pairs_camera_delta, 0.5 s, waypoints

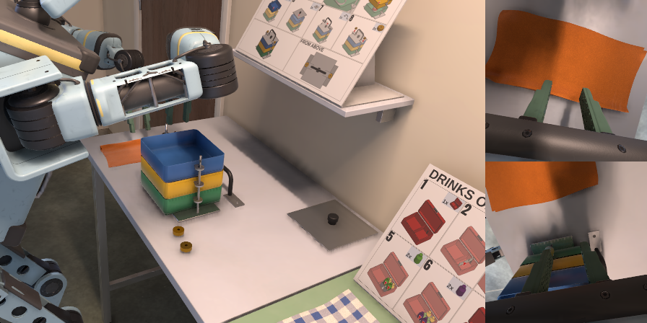R -182 -121 1341, -12 85 51, 84 -18 51, 40. L -324 -107 1505, 12 98 18, -83 20 -53, 40. Base. Camera 711, 9 -87 -48

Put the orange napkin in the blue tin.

R: position x=-93 y=+52 z=+100 rotation rx=+2.6 ry=-1.3 rz=+0.5 | L: position x=+0 y=+0 z=+0 | base forward=+0 left=+0 turn_left=+0.0
